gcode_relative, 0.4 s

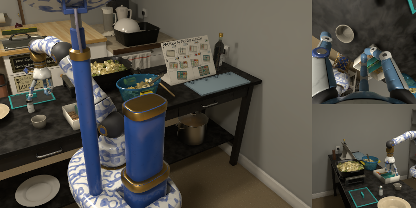R 605 72 994, -1 0 -100, 13 -99 0, 56, tips 0 -88 145, 9 5 147, -9 5 147. Base. Camera -768 465 1690, 67 -56 -50, -63 -77 2

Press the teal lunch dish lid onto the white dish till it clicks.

G91 G1 X0.0 Y0.0 Z0.0 A0.0 B0.0 C0.0 S55.8
M100 (base) 28.9 97.9 -3.8
